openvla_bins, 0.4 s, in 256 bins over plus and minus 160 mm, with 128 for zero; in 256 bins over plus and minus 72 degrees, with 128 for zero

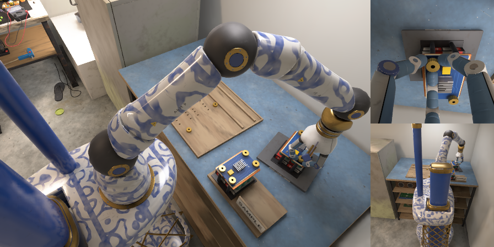R 369 108 725, -3 61 79, -29 -76 58, 20, tips 0 -17 147, 16 9 147, -16 10 146. Base. Camera 1597, 2 -61 -79

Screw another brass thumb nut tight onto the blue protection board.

128 127 128 130 76 60 32 128 130 128 126 127 128 129 127 129 128 128 128
